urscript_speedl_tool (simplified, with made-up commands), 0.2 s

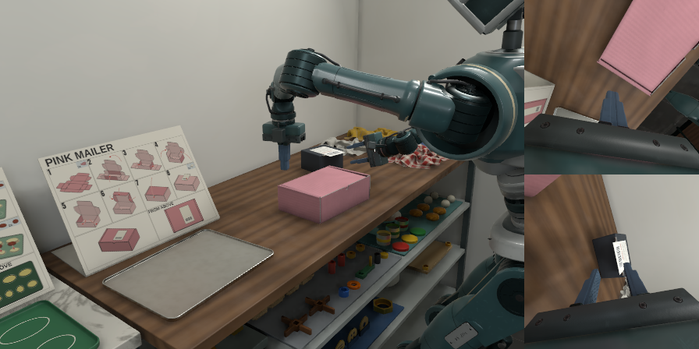R 300 474 1588, -70 33 63, -20 -94 27, 43. L 47 399 1259, 0 100 0, 90 0 -43, 0. Base. Camera 1340, -1 32 95, 100 4 0

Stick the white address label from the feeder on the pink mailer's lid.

right: speedl(in_tool([-0.004, 0.003, 0.024, 0.00, 0.00, 0.00]), a=5)
right: rq_move(156)
left: speedl(in_tool([0.000, 0.000, 0.000, 0.00, 0.00, 0.00]), a=5)
left: rq_move(254)
set_base([0.000, 0.000, 0.00])
